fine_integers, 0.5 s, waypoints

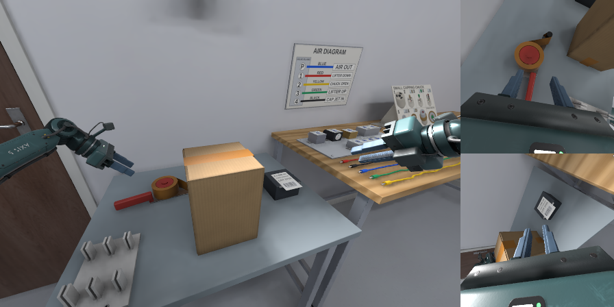R 563 -239 294, 63 51 -59, -1 -75 -67, 23. L 549 475 176, 43 -47 -77, -75 -66 -1, 55. Base. Head 11 26. Camera 119 18 486, 88 18 -44, 20 -98 0
56293,-23903,29410,-23023,3247,-8066,2312,54914,47511,17593,24790,-11294,9013,5491,0,0,0,1992,4570

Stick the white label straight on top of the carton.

63045,-19168,20304,-17641,5719,-5618,2212,54957,47540,17993,24778,-11298,9016,5491,2,4,-2,1992,4571
